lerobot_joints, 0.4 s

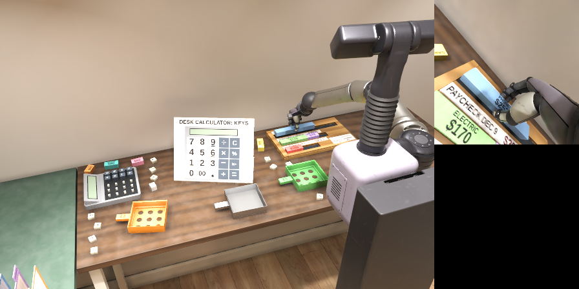R joints 100 20 43 61 -92 -31 55, 678 -129 51, 0 1 -100, 100 -3 0, 21, tips 13 21 105, 21 54 106, 5 55 105, -8 35 47. Torso joints 824. Base. Camera -584 558 995, 78 -21 -59, -29 -95 -5
{"j1.pos": 100.2, "j2.pos": 20.1, "j3.pos": 43.3, "j4.pos": 61.1, "j5.pos": -91.5, "j6.pos": -30.6, "j7.pos": 55.3, "grip.pos": 27, "thumb_x.pos": 12.8, "thumb_y.pos": 20.5, "thumb_z.pos": 104.6, "index_x.pos": 20.6, "index_y.pos": 54.1, "index_z.pos": 106.1, "middle_x.pos": 5.0, "middle_y.pos": 55.0, "middle_z.pos": 105.3, "ring_x.pos": -8.1, "ring_y.pos": 35.4, "ring_z.pos": 47.1, "t1.pos": 824.3, "forward.pos": 0.0, "left.pos": 0.0, "turn_left.pos": 0.0}

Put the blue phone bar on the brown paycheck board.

{"j1.pos": 98.1, "j2.pos": 18.9, "j3.pos": 42.6, "j4.pos": 59.1, "j5.pos": -91.9, "j6.pos": -29.3, "j7.pos": 56.1, "grip.pos": 8, "thumb_x.pos": 13.9, "thumb_y.pos": 33.4, "thumb_z.pos": 101.7, "index_x.pos": 19.3, "index_y.pos": 46.3, "index_z.pos": 104.0, "middle_x.pos": 5.4, "middle_y.pos": 50.3, "middle_z.pos": 103.9, "ring_x.pos": -8.1, "ring_y.pos": 35.4, "ring_z.pos": 47.0, "t1.pos": 824.3, "forward.pos": 0.0, "left.pos": -0.1, "turn_left.pos": 0.0}
